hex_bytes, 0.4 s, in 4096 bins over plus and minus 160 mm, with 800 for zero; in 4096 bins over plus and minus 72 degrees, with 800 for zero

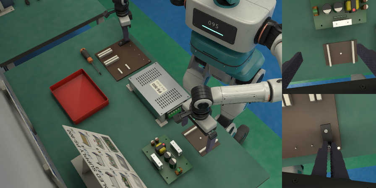R -176 1229 1250, 0 100 0, -28 0 96, 8. L 123 1099 576, 0 100 0, -57 0 82, 128. Base. Camera 1267, -6 81 58, 100 8 0

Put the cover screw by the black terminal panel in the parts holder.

81F7E17F5800800800FFF800800800800800800000800800800
